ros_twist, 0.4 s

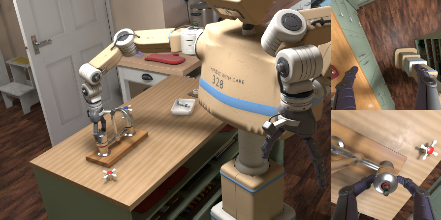R 352 -572 120, 0 0 -100, 73 68 0, 46, tips 0 -32 146, 0 31 146. L 366 455 483, 2 0 -100, 0 -100 0, 126, tips 0 75 146, 0 -74 147. Base. Camera 971 906 1015, -49 -74 -45, -80 59 -10

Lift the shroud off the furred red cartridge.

right_twist: {linear: {x: 0.002, y: 0.001, z: 0.095}, angular: {x: 0.00, y: 0.00, z: 0.00}}
right_gripper: {position: 0.031}
right_thumb: {thumb_x: 0.000, thumb_y: 0.003, thumb_z: -0.001}
right_index: {index_x: 0.000, index_y: 0.000, index_z: 0.000}
left_twist: {linear: {x: 0.000, y: 0.000, z: 0.000}, angular: {x: 0.00, y: 0.00, z: 0.00}}
left_gripper: {position: 0.126}
left_thumb: {thumb_x: 0.000, thumb_y: 0.000, thumb_z: 0.000}
left_index: {index_x: 0.000, index_y: 0.000, index_z: 0.000}
cmd_vel: {linear: {x: 0.000, y: 0.000}, angular: {z: 0.000}}
